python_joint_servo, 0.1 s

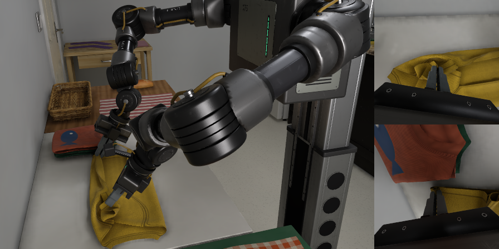R joints 84 27 -123 103 -45 -43 69, 571 -202 27, 53 0 -85, -85 0 -53, 4. L joints 75 28 -109 108 -38 -49 128, 553 106 48, 57 -23 -79, -38 -93 0, 4. Torso joints 797. Base. Camera 557 874 574, -24 -89 -40, -96 27 -2
right.servo_j([1.474, 0.463, -2.147, 1.800, -0.783, -0.753, 1.197])
right.gripper.move(0.004)
left.servo_j([1.311, 0.485, -1.894, 1.877, -0.665, -0.847, 2.231])
left.gripper.move(0.004)
torso.move(0.797)
base.move(0.000, 0.000, 0.000)

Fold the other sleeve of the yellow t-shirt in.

right.servo_j([1.474, 0.463, -2.147, 1.801, -0.783, -0.754, 1.197])
right.gripper.move(0.000)
left.servo_j([1.292, 0.500, -1.932, 1.909, -0.574, -0.898, 2.183])
left.gripper.move(0.006)
